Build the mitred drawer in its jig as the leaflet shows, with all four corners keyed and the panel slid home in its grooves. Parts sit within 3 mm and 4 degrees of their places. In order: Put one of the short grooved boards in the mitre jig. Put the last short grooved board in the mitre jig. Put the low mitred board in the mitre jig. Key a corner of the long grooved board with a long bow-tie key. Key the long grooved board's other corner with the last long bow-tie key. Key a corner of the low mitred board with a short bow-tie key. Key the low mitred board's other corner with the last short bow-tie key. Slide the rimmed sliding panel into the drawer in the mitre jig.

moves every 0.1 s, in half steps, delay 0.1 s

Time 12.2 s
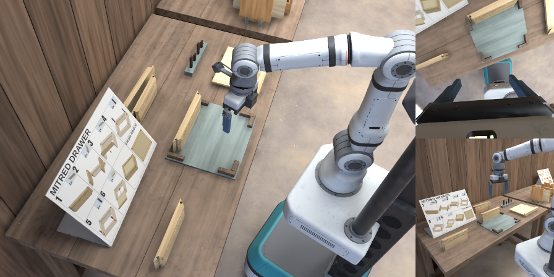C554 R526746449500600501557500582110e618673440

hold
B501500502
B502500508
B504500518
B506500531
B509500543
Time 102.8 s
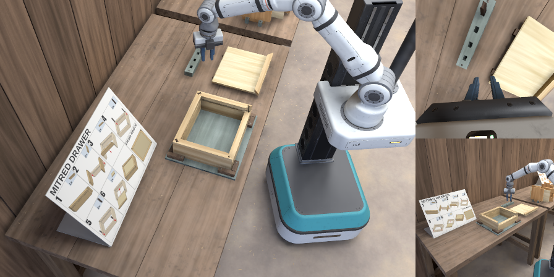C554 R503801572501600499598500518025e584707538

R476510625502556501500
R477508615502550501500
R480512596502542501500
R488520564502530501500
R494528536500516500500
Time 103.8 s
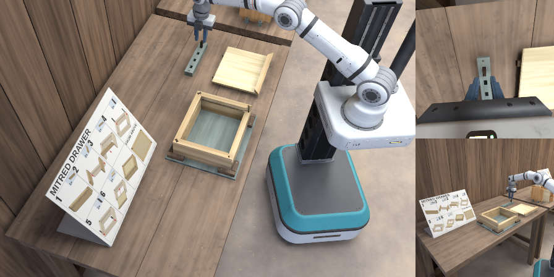C554 R497807605500600500595500468025e576733558

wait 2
R498510499
R498520499
R501526498
R501524498
R500516500
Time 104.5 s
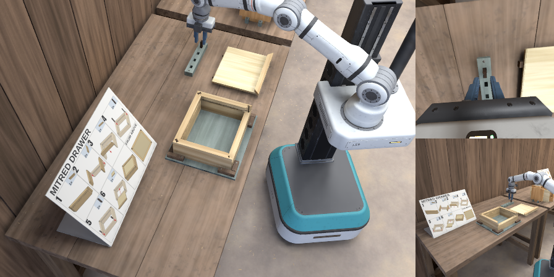C554 R497811604500600500595500468025e575735558

hold
hold
R501498498500500500475
hold
hold
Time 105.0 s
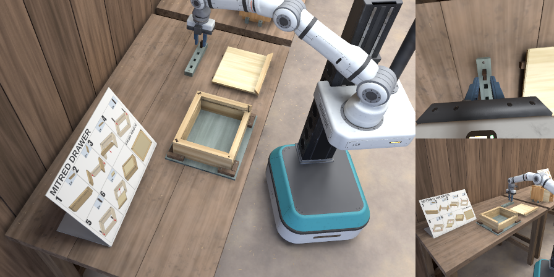C554 R497813604500600500595500468018e575735558

hold
hold
hold
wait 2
R500474500
R501450498
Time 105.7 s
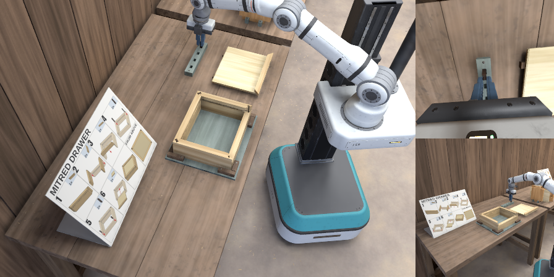C554 R497812604500600500595500468008e575734558

R506438489
R512442474
R527456442
R543470412
R553478392
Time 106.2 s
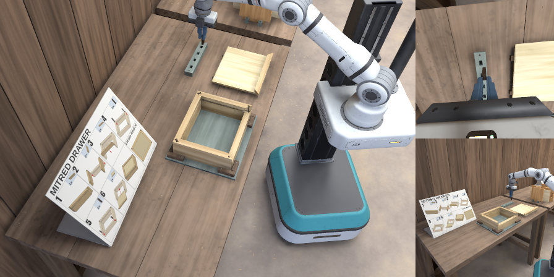C554 R500800598500600500595500468008e579723553

R554480388498498499500
R554482388498492499500
R554480386499486497500
R554480386499480497500
R554480386498474499500
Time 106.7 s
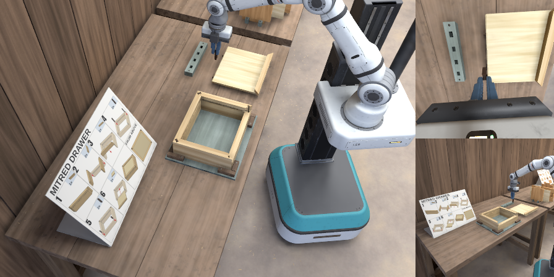C554 R515794566500600500597500475008e595696533

R554482388498468499500
R552480387500464500500
R552480387500460500500
R554480386498458499500
R554482388498456499500
